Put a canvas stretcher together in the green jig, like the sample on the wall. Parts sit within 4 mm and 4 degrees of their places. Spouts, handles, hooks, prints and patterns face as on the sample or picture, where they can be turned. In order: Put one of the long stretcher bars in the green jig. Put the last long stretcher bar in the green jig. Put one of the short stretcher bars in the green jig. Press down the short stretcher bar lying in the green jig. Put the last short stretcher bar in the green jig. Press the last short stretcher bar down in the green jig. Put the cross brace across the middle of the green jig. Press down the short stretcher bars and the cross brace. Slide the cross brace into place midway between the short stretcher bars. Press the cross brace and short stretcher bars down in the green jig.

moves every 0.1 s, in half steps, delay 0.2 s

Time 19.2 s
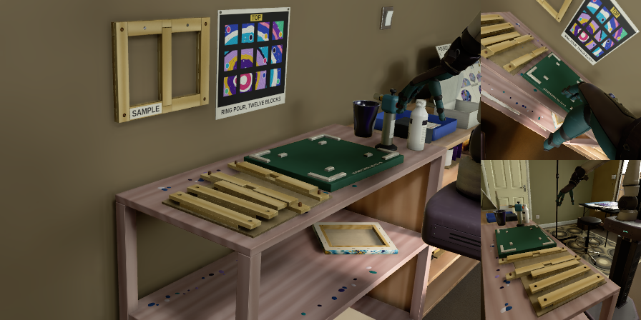C517 R622586640500600500422500563096t515488623i521606624m504606625r487607622l472604602e637492549

hold
B501495500
B504482500
B508466500
B511455500
B511454501
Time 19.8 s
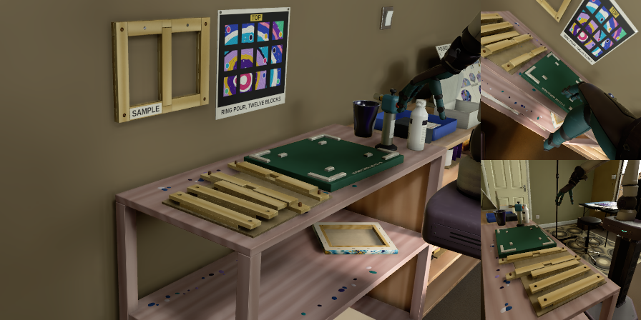C517 R625586645500600500422500563096t515488623i521606624m504606625r487607622l472604602e641492555

R500500500 B509461501
B506477500
hold
hold
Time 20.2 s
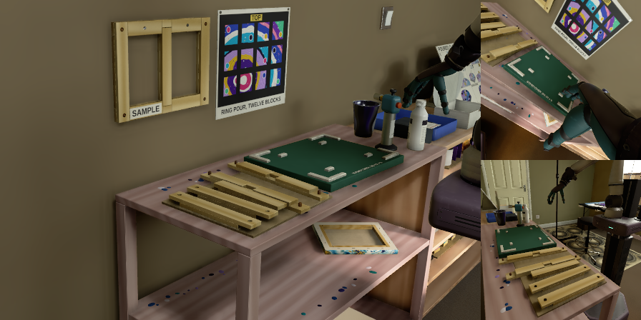C517 R633586663500600499422500562096t515488623i521606624m504606625r487607622l472604602e648492571

hold
R504500502
hold
hold
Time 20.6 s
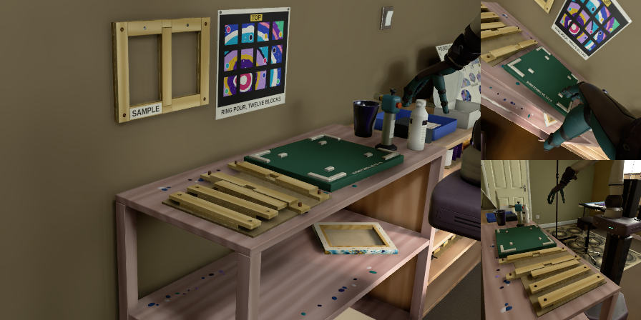C517 R632586661500600500422500562096t515488623i521606624m504606625r487607622l472604602e647492570

hold
hold
hold
Rr500499500
Ri501500500m501500500r500482501l500495503
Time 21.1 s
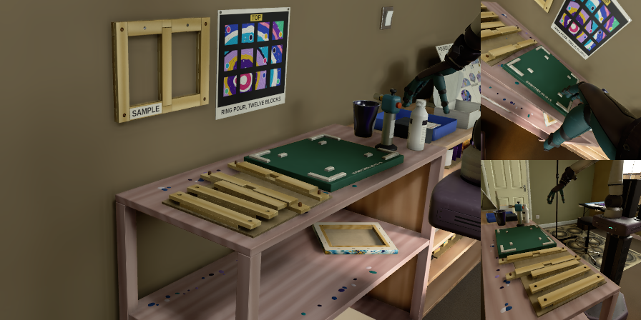C517 R632586661500600500422500562096t515488623i521606624m504606625r487607622l472604602e647492570

Ri502500500r501452490l503467506
Ri502500500m502500500r502438461l507440489
Rr502457449l507443460
Rr501483462l502471455
Rr501498481
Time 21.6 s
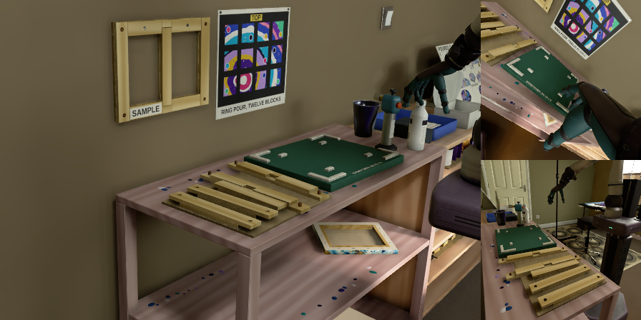C517 R632586661500600500422500563096t515488623i523605624m506606625r489547597l477555601e647492570

Rl500501489
R498500499t500504501i501494501m500495500r500500495l501500495
R485500493500494500500t500512501i500485501m500488500l501500497
R468502488500488500500i500486501m500488500r500500499
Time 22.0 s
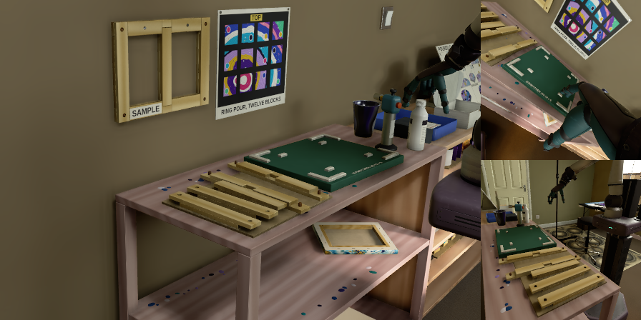C517 R632586661500600500422500563096t515488623i523606624m506606625r490540568l478539562e647492570

R441506480500478500500t500513500i500489500m500488500
R419512475500472500500t500512500i500489500m500488500
R396516467500464500500t500513500i500489500m500488500
R384520461500458500500t500513500i500489500m500488500
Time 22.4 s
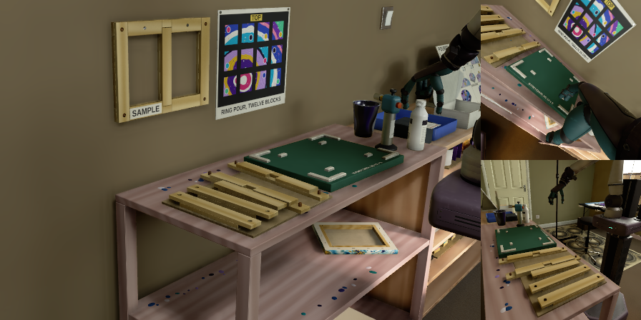C517 R626587659500600500417500556072t515503624i523588626m506591625r490540566l479539560e647492570

R376524460500456500500t500510500i500495500m500494500
R374526459500454500500t500503500i500496500m500495500
R374528459499454502500t500502500m500496500
R372528458499454502500t500506499i500495499m500495499r500500499
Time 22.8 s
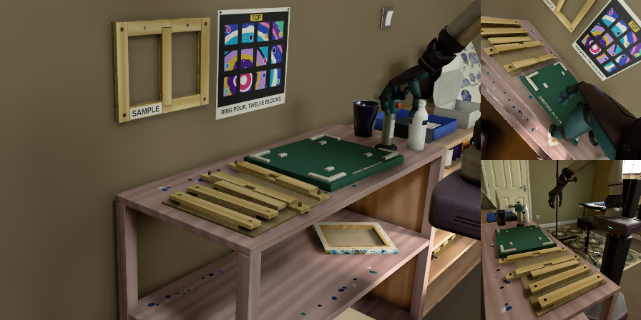C517 R610590654500600500408500539047t515516624i523577626m506579625r490540566l479539560e647492573

R372530458499454502500t500502500i500499500m500498500r500500499
R372530458502454501500r500501500
R372532458502454501500r500500501
R372532458502454501500
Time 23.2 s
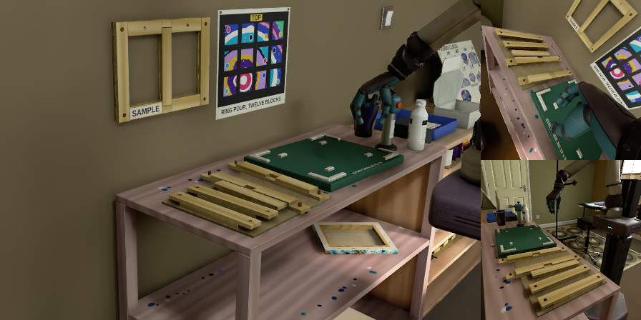C517 R588594648500600499401500513038t515521624i523573625m506574625r490540566l479539559e648494582

R372534458499456502500
R373536456499456502500
R373536456499456502500
R373538456500454500500
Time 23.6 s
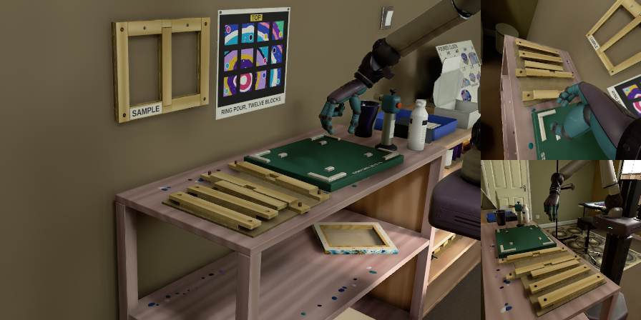C517 R564601640501600500401501484040t515519624i523575626m506575625r490540567l479539559e642500600

R374538459502454501500
R374538459501454503500
R375538457499454502500
R375538457499456502500
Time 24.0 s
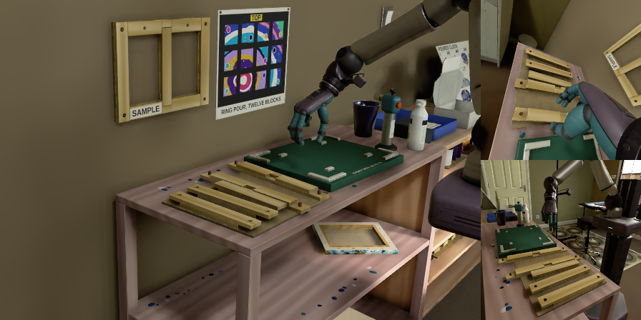C517 R543607634501600500409501458040t515519624i523575626m506575625r490540567l479539559e629509614

R385538459500458500500
R399534466502464501500
R423526472502472501500
R445518480502480501500
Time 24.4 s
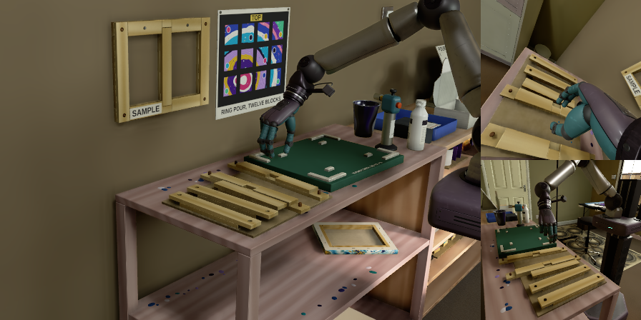C517 R522614627501600499422500437040t515519624i523575626m506575625r490540567l479539559e612521621

R468510488499488502500
hold
hold
hold
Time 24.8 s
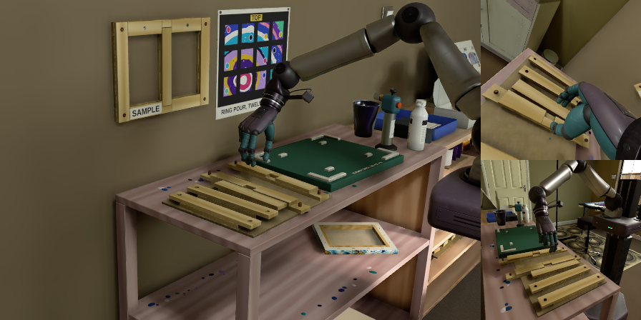C517 R513617624500600500430500428040t515519624i523575626m506575625r490540567l479539559e605527622

hold
hold
hold
R504496500
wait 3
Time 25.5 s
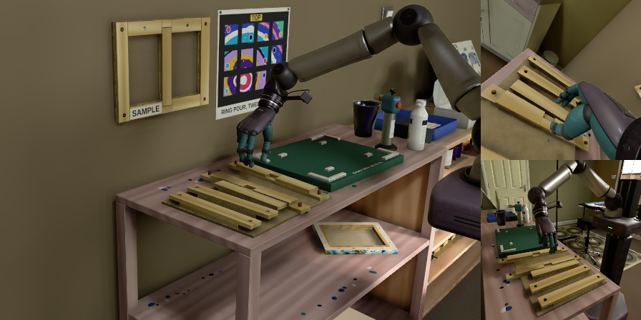C517 R513617624500600500430500428040t515519624i523575626m506575625r490540567l479539559e605527622

hold
R491516509t500498500i500502500m500502500
R479532521500498500500
R467550534
R462556540500496500500
